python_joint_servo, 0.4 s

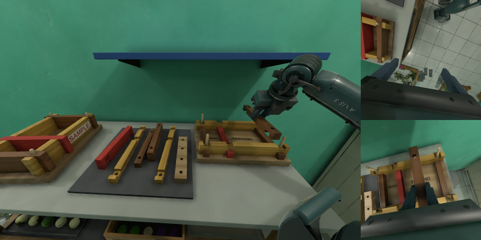R joints 146 93 -116 116 -103 96 46, 402 -484 1022, 47 -23 -85, -44 -90 0, 23. L joints 156 56 -129 76 -61 116 -95, 400 422 1156, 0 -1 -100, -94 34 0, 110. Torso joints 283. Base. Camera 113 -36 1239, 81 -34 -47, -39 -92 0
right.servo_j([2.542, 1.615, -2.022, 2.031, -1.800, 1.683, 0.798])
right.gripper.move(0.023)
left.servo_j([2.719, 0.969, -2.255, 1.335, -1.070, 2.018, -1.650])
left.gripper.move(0.110)
torso.move(0.283)
base.move(0.000, 0.000, 0.000)

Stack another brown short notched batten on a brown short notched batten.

right.servo_j([2.514, 1.669, -2.002, 1.946, -1.830, 1.650, 0.660])
right.gripper.move(0.000)
